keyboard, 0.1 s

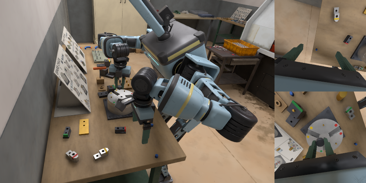R -61 519 877, 0 100 0, 99 0 -11, 26. L 46 479 503, 1 100 0, -29 0 96, 110. Base. Camera 661, 4 53 85, 100 -8 0

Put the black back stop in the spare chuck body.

R> d4 f6 s5 q4 x26
